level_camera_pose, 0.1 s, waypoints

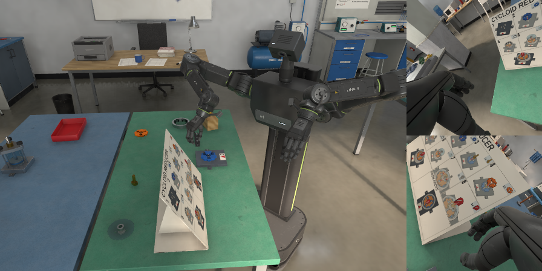R -35 685 1104, 1 100 -1, -76 0 -65, 27, tips 13 20 104, 20 60 105, 5 60 105, -8 34 55, -18 33 50. L 296 525 779, 0 100 0, 66 0 75, 81, tips 13 10 103, 18 -89 104, 3 -90 105, -11 -90 102, -24 -88 86. Base. Camera 854, 0 51 86, 100 0 0
R491671526501600499424500435027t500500500i500500500m500500500r500500500l500500500 L574631445500600500566500575081t500500500i500500500m500500500r500500500l500500500 B500500500

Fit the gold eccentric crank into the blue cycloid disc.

R469671533500600500425500433030t500498501i500501500m500501501l501500501 L574631444500600500566500575081 B500500501
